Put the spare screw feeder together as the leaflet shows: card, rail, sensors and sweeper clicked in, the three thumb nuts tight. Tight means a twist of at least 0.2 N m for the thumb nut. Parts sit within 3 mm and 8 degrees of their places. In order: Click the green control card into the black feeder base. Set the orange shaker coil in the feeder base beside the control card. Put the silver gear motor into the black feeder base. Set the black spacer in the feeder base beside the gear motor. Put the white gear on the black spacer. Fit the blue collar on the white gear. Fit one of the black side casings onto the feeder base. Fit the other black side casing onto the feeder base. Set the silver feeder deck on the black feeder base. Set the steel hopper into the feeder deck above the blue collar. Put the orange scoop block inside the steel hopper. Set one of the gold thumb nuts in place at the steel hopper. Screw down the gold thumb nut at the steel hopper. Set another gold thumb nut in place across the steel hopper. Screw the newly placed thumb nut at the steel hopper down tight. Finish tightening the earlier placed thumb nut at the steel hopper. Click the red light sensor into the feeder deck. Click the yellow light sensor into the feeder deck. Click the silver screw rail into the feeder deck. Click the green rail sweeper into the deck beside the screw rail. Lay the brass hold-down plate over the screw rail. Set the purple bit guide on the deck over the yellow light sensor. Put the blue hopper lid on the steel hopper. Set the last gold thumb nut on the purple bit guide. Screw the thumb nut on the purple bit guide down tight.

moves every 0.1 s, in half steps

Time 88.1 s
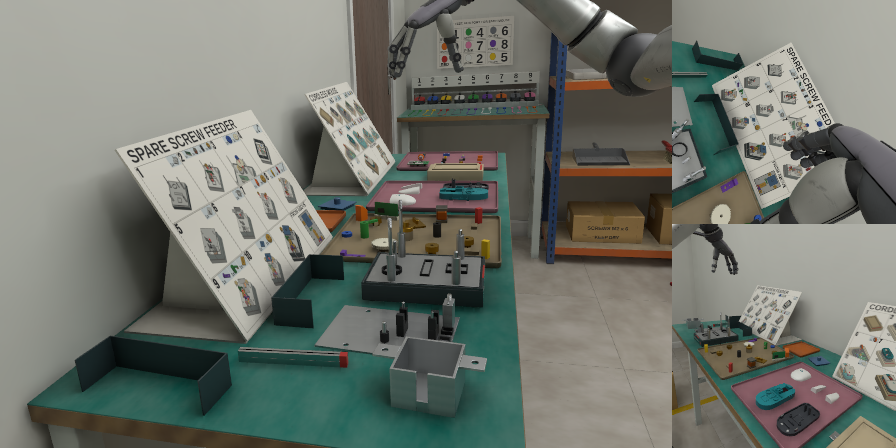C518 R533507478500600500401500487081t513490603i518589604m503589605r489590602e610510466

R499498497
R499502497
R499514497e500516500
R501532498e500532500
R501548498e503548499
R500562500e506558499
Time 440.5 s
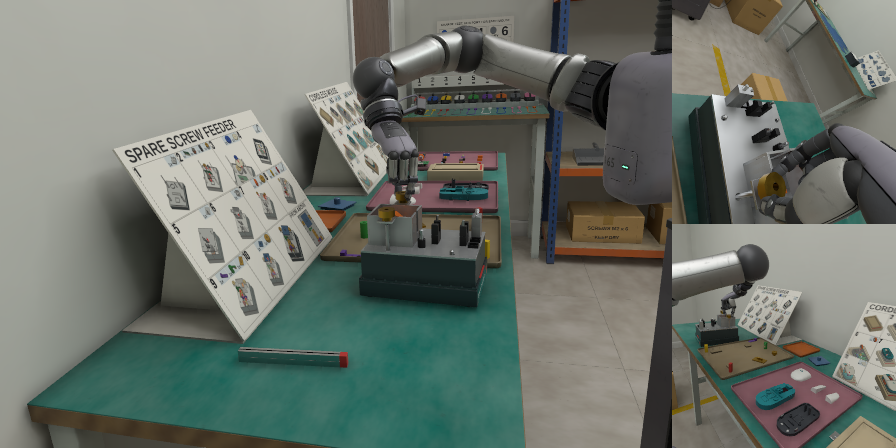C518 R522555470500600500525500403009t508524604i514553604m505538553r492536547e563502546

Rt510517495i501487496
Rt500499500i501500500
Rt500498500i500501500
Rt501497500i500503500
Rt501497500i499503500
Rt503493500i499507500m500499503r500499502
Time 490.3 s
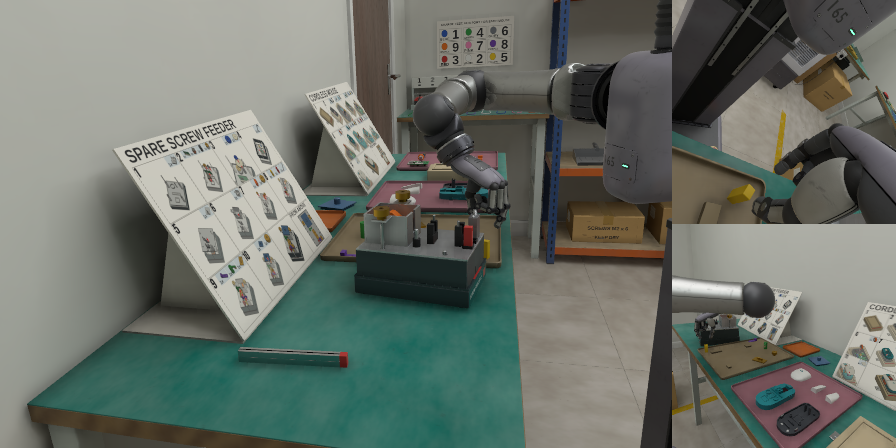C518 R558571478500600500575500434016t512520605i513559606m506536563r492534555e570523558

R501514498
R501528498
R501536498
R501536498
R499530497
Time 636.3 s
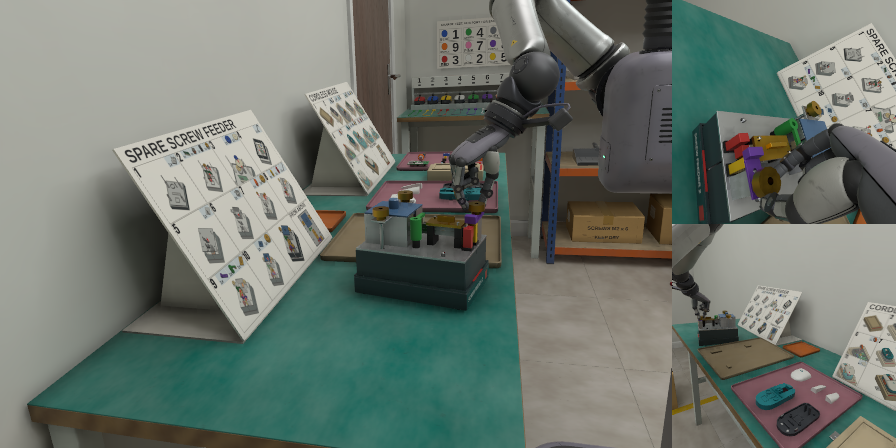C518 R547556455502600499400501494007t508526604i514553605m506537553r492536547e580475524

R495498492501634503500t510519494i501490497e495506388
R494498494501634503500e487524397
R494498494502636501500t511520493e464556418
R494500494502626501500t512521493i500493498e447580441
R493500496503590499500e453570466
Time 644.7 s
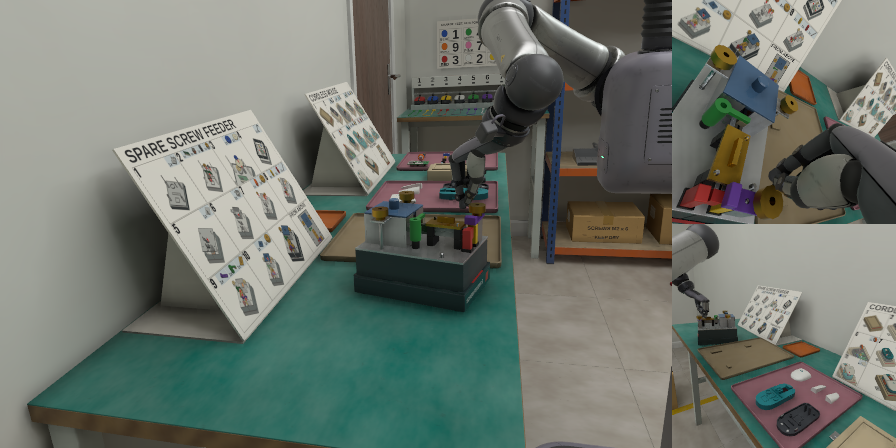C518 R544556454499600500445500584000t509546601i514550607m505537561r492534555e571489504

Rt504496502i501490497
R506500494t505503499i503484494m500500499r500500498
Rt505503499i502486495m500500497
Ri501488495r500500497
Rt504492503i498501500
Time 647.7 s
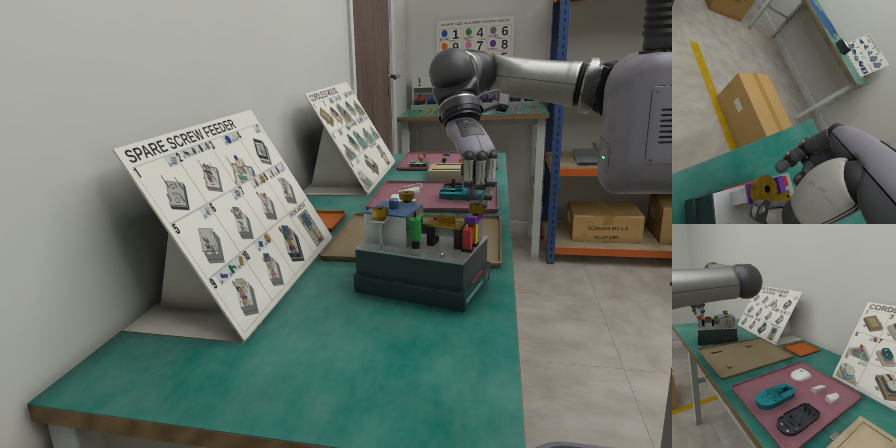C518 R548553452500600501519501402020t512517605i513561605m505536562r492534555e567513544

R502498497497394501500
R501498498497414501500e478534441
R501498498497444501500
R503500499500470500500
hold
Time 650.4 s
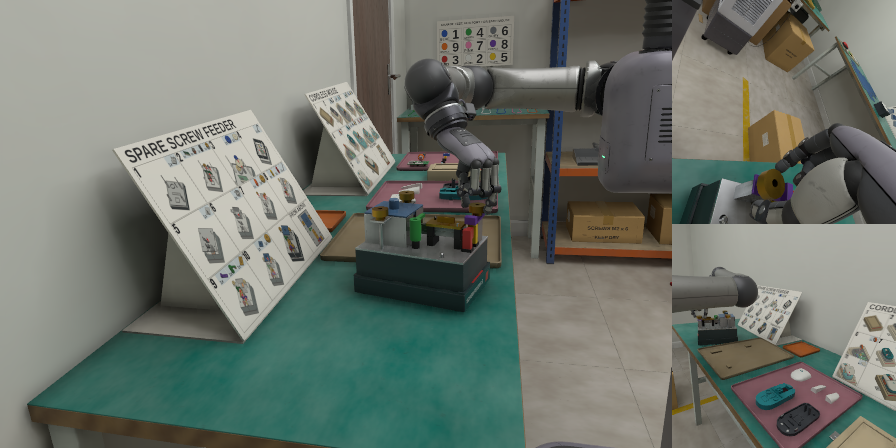C518 R547556452500600500551500414020t512517605i513561605m505536562r492534555e564520537

hold
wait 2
Rt500506500i500496500
Rt500507500i500495500
Rt500507500i500495500
Rt500506500i500495500
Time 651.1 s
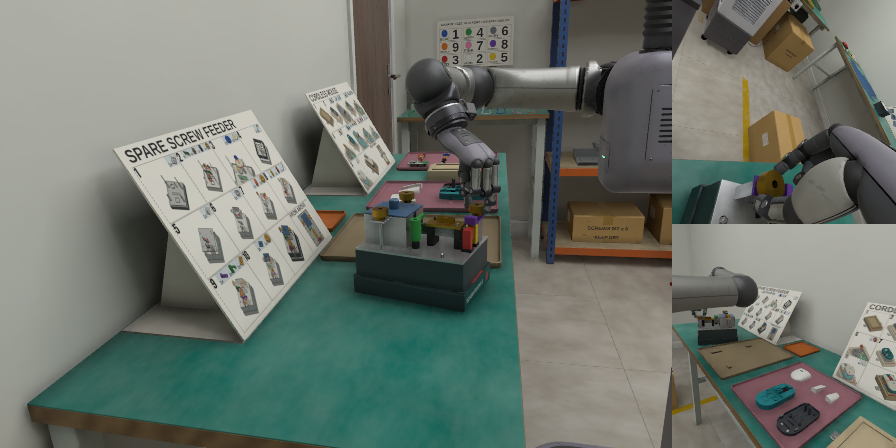C518 R547556452500600500550500414012t512523605i513557606m505536562r492534555e564520538

Rt500501500i500498500
Rt501506498i501493498r500500499
Rt501513496i502487496m500500497r500500498
Rt502518494i503483494r500500497
R501500498501502498500i502484495
R501500498501518498500m500500497r500500498
R501500498500540500500i501484495r500500498
R500498500502570501500m500500497r500500498e520474548
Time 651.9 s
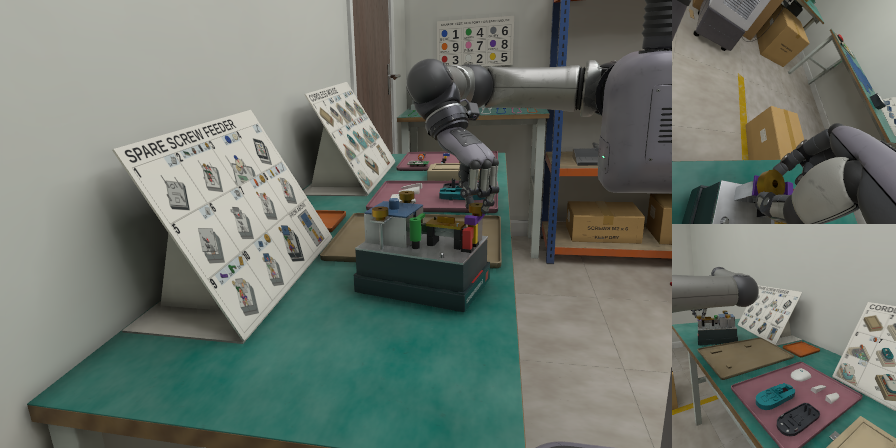C518 R547556452500600500543500410009t512524604i513555605m505536558r492534552e564519539

R500498500500594500500
R500500500500608500500m500500497r500500498e530434547
R501500498497614501500e532414532
R503500499497618501500e530406509
R503498499497618501500i503483495m500501498r500501498
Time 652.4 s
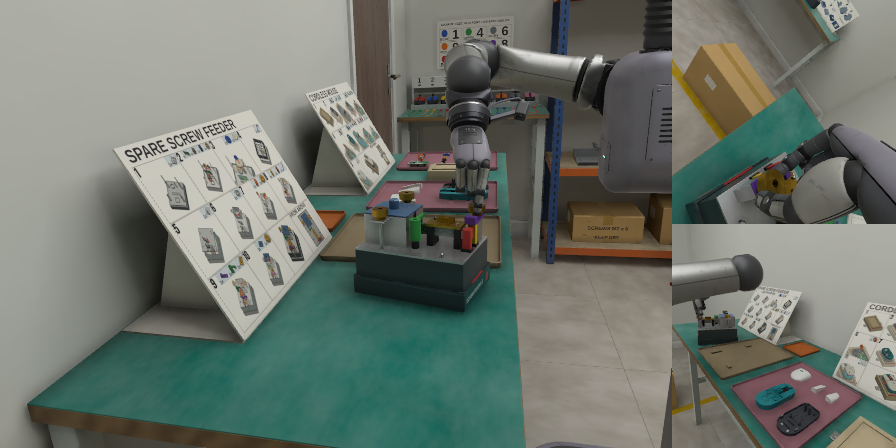C518 R547556452500600501481501402009t513525604i512556605m505536554r492534549e570506547

R501498498498620499500e517414466
R501500498498620499500
R501500498497620501500
R498500499499620502500r500501499e497450415
R498498499499620502500
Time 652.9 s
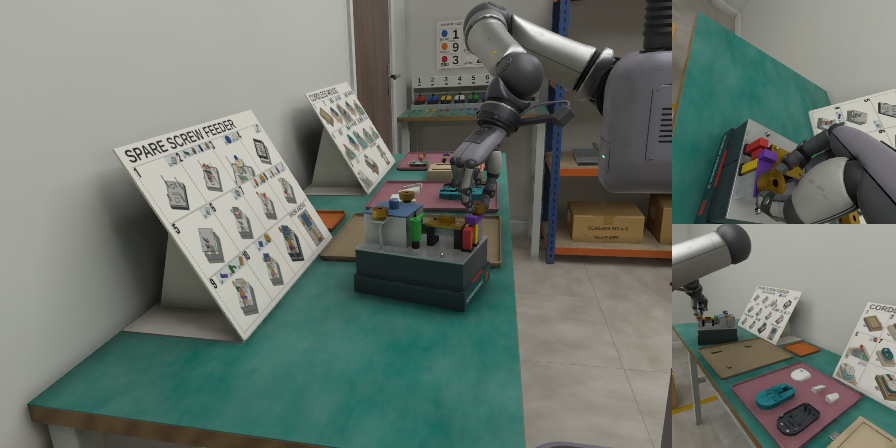C518 R547556452501600501415501447009t513525604i513556605m505537553r492535548e572491536

R498498499499618502500e495472400
R501500498501602503500
R501500498501582503500
R501500498501552503500
R500500500500526500500
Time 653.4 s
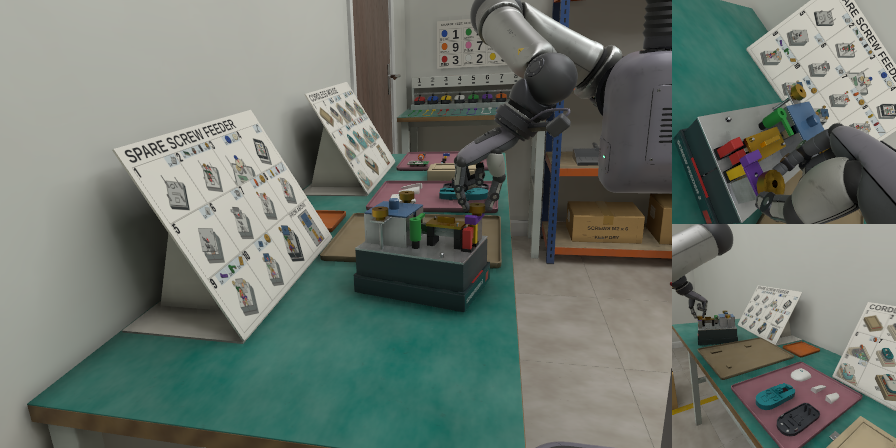C518 R547556452500600500402500519009t512525604i513555605m505537553r492536547e571487520

hold
hold
hold
hold
R500494500t502512496i502487496
R500490500t500504499i500496499
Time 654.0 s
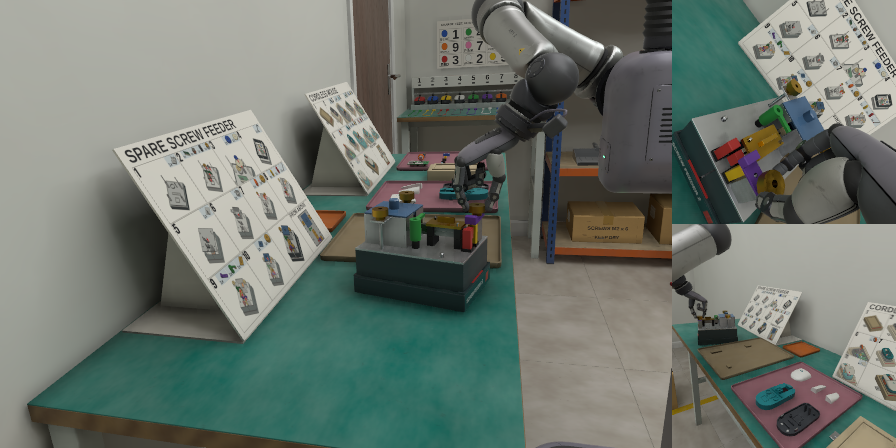C518 R547556452500600500403500523010t512524604i513555605m505537553r492536547e571486519

R500490500500494500500t500499500i500501500e499502509
R500492500499484502500t500498500i500502500e498504518
R502494501499466502500t500498500i500503500e499506532
R502498501500446500500t500497500i500504500
R500500500500416500500t500496500m500499504r500499504
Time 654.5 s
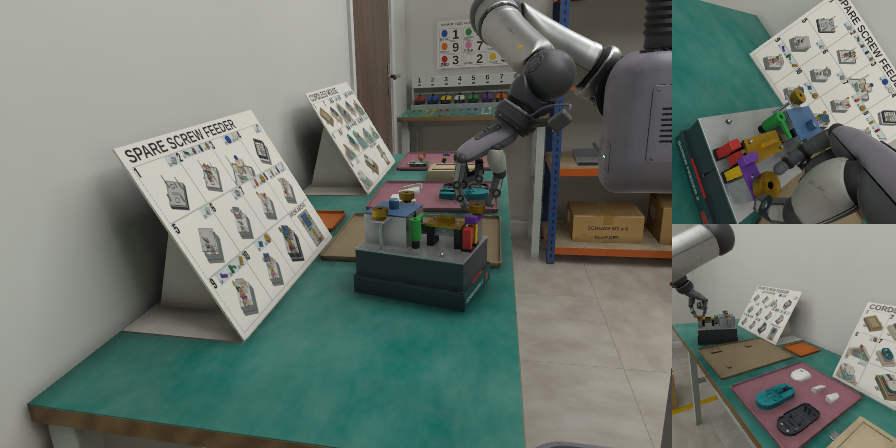C518 R547555452500600500400500508015t512521604i513559606m505537553r492536547e571487523

R500500500500388500500m500498506e504532599
R500500500500370500500m500499506r500500505
R502498501500362500500i499501500m500500505r500499505e503560604
R500498500499364502500m500501504r500499504
R498498499497368501500r500499503e493576564
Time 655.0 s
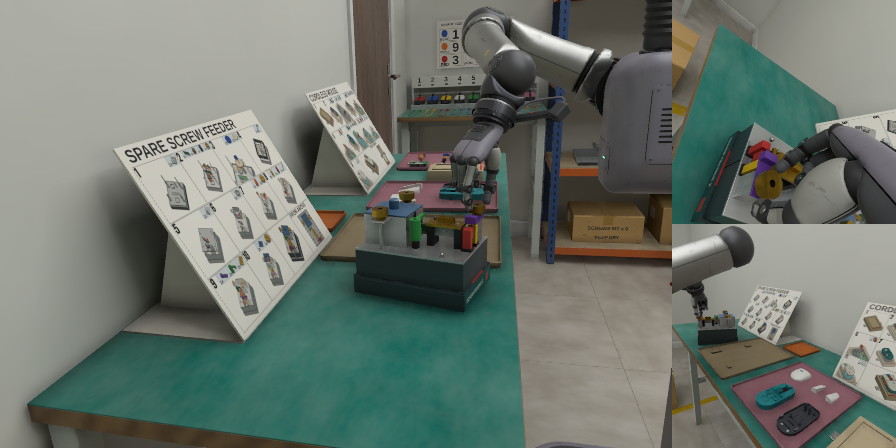C518 R548555453501600501429502430018t512518604i513561606m505536560r492534554e572495542

R498498499496374502500
R498498499496374502500m500500501e476596516
R498498499497372501500
R499498497497366501500e463596460
R502498497496370500500
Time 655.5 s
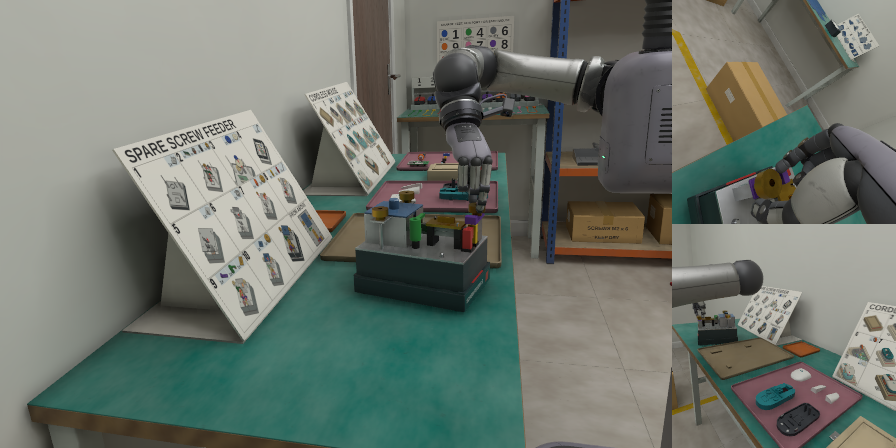C518 R547555453500600502509502400019t512518604i512562606m505536562r492534555e567513545

R502498497496388500500
R502500497498414499500
R501506498500442500500e486522455
R501508498500464500500
R503506499
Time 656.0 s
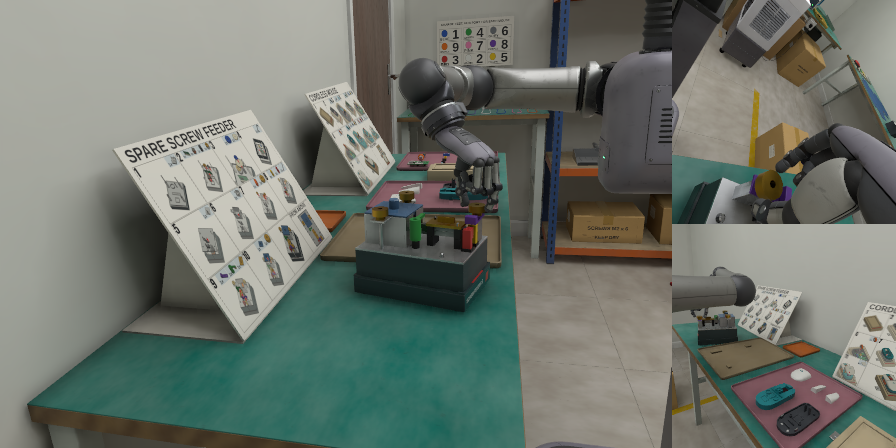C518 R547556453501600500562500422019t512518604i512562606m505536562r492534555e563521534

hold
hold
R501500498
hold
Rt500503500i500496500
Rt500505500i500494500
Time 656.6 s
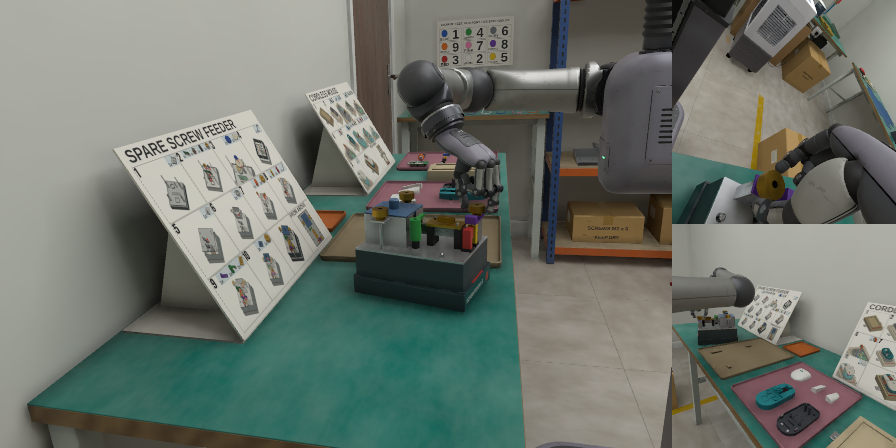C518 R547556453501600500565500424017t512519604i512560606m505536562r492534555e563521533

Ri500494500
Rt500504500i500494500
Rt500504500i500494500
Rt500501500i500496499
Rt501508498i502490497m500500499r500500499
Rt502514495i503485494m500500497r500500497
R500500500500502500500t502517495i503483494
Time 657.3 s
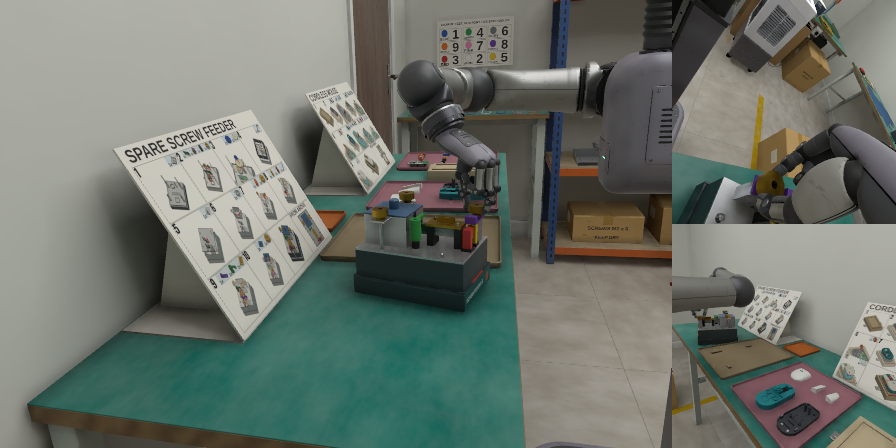C518 R547556452500600500565500424010t512523604i513554605m505536561r492534554e563521533

R500500500500516500500t502517495i503482494m500500497
R500498500500534500500m500500497r500500498
R502498501500562500500i502483494r500500498
R502500501500586500500m500500497r500500498e523470562
R502500501500604500500
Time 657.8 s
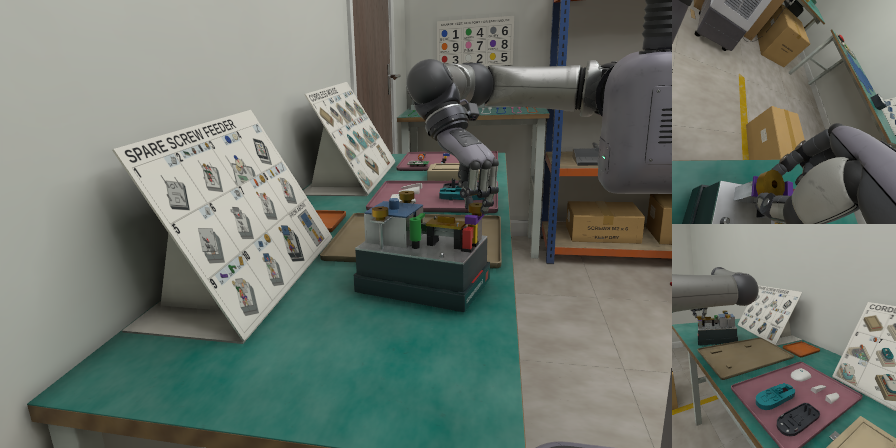C518 R547556452500600500541500409009t512524604i513554605m505536557r492534551e565518540

R500498500499610502500m500500497r500500498e531438555
R500498500499612502500
R500498500497614501500e533406516
R501498498497614501500m500501499r500501499e529402495
R503500499497614501500
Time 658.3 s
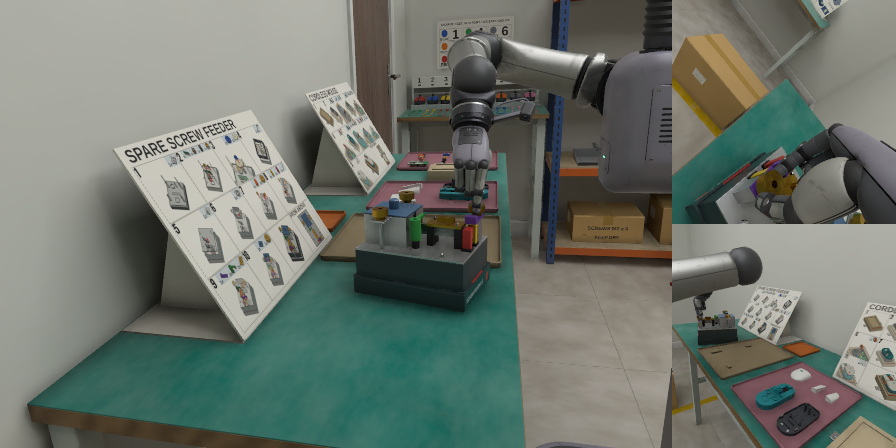C518 R547556453500600501464501407009t512524604i513554605m506537554r492534549e571503546

R503500499497614501500e516422456
R500498500499614502500m500501499r500501499
R500498500499614502500e501448427
R500498500499614502500
R501500498501616503500
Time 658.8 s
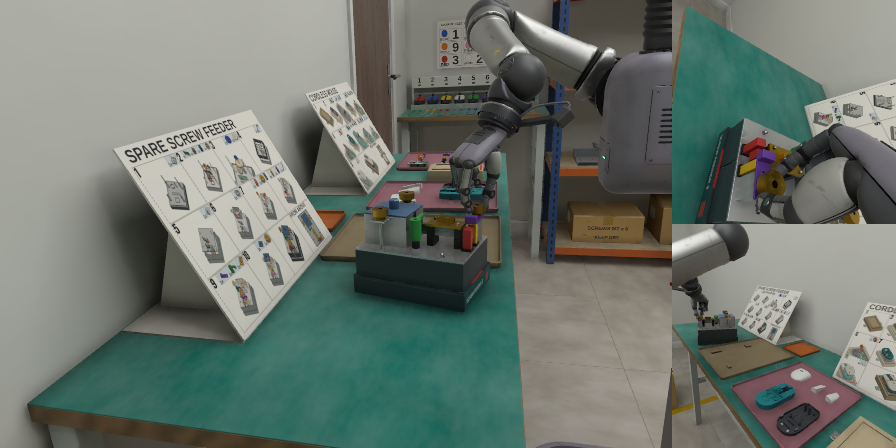C518 R547556453501600500409501459010t512524604i513554605m506538552r492535547e572489535

R501500498501614503500e496472398
R501498498501600503500
R503498499502580501500
R502500501502550501500
R502500501502526501500
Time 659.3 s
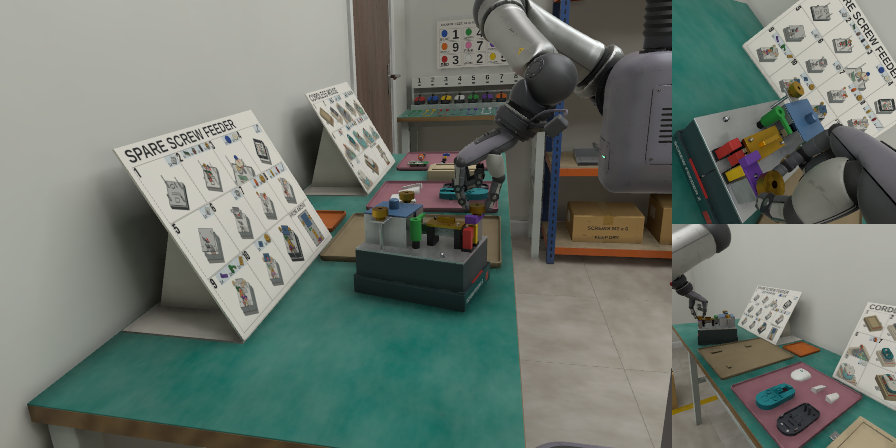C518 R547556452500600500402500520010t512524604i513554605m506538552r492535547e572485518

hold
hold
hold
hold
hold
R501494498t502509497i502490497
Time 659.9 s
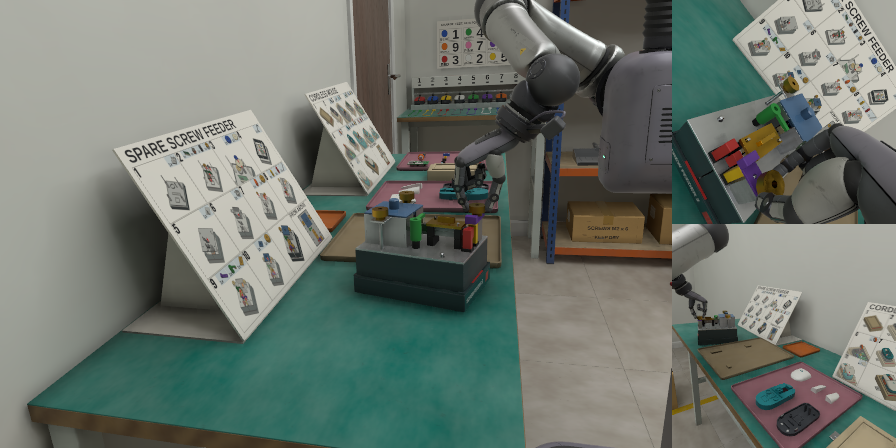C518 R547556453500600500404500527010t512524604i513554605m506538552r492535547e572485517

R501490498t500501500i500499500
R501490498498494499500t500499500i500501500
R500492500498486499500t500498500i500502500e497504519
R500494500500468500500t500497500i500503500e498506534
R500498500500450500500t500495500i500505500m500499502r500499502
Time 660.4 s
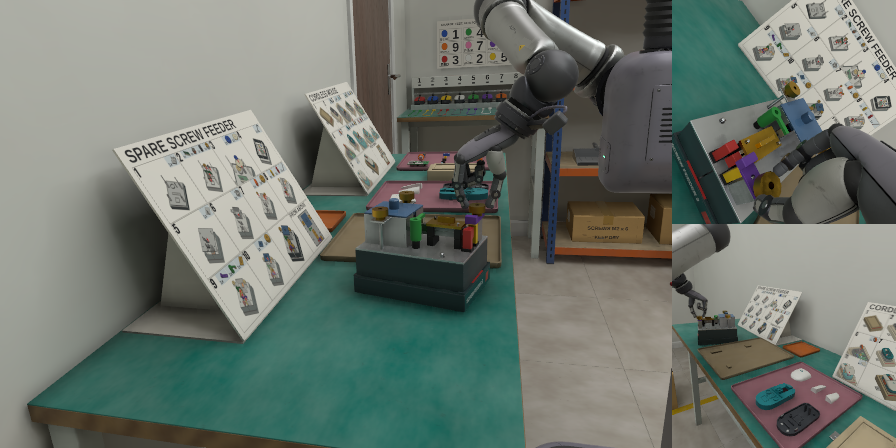C518 R547555452500600500403500522013t512522604i513557606m506538552r492535547e572485520

R500500500500422500500t500496500m500499505r500499504
R502500501500398500500r500498505e501526593
R502500501500382500500m500500505r500499505
R502498501500376500500m500500505r500500504
R500498500499374502500e500556590
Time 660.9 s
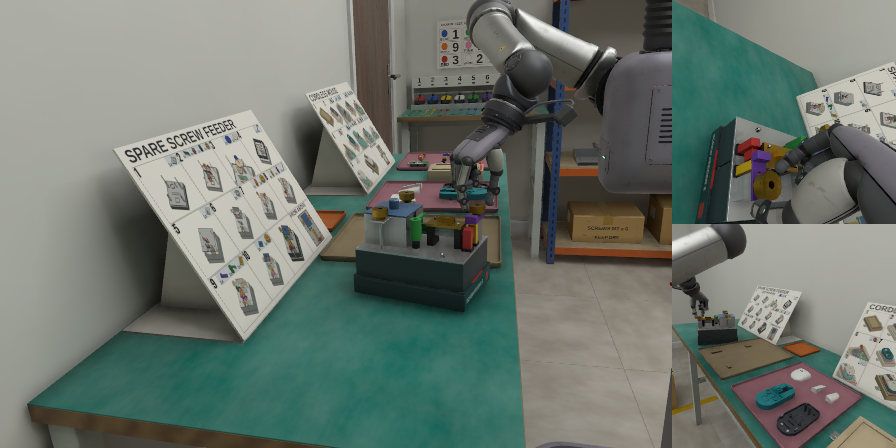C518 R547555453501600501411501454019t512518604i513561606m506537559r492534554e572490536

R500498500499376502500m500500503
R498498499497376501500r500500501e487584558
R498498499497378501500
R497498498497376501500
R498498499497372501500e466604483
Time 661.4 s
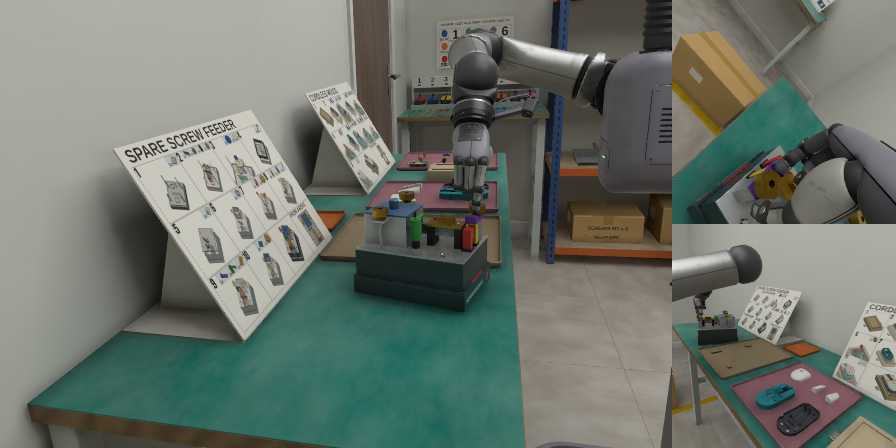C518 R547555453501600501468502405019t512517604i513561606m506537562r492534555e570505547

R499500497497370501500
R502500497497370501500
R502498497497384501500e469552429
R504498498497404501500
R504502498498432499500
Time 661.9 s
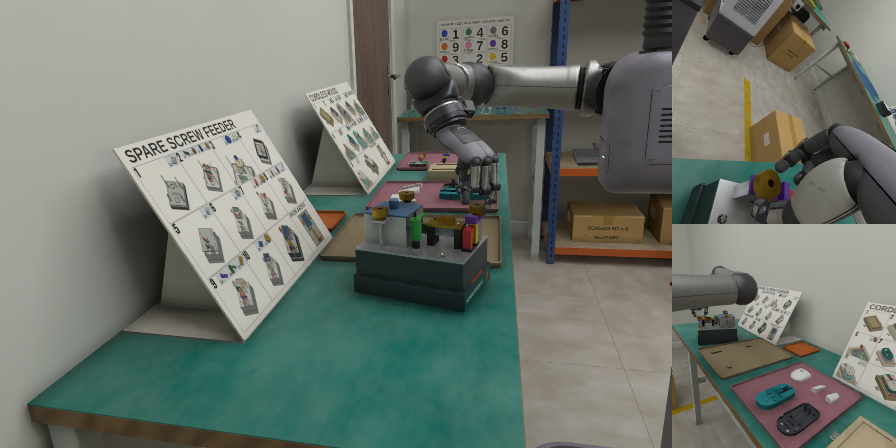C518 R547555453500600501551501414019t512517604i513561606m506537562r492534555e563519536

R503506499500456500500
R503508499500474500500
hold
hold
hold
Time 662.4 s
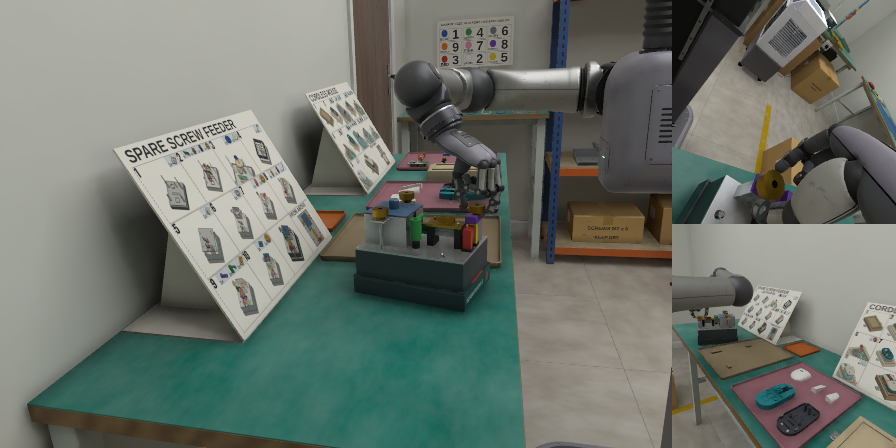C518 R547556453500600500572500431019t512517604i513561606m506537562r492534555e562521531

hold
Rt501503500i500496500
Rt501505500i500494500
Rt500505500i500493500
Rt500504500i500493500
Rt500504500i500498499
Rt500501500i500495499
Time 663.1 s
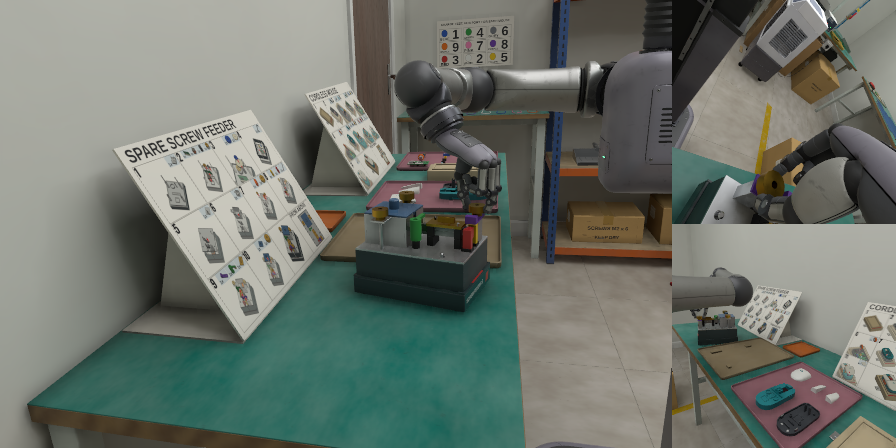C518 R547556452500600500572500431012t513522605i513556606m506537562r492534555e562521531

Rt500508498i501489497m500500499r500500499
Rt501514496i503483495m500500497r500500497
R500500500500502500500t501517494i503481493
R500500500500516500500i503480493m500500497
R500498500500534500500m500500497r500500498
R500498500500562500500r500500498
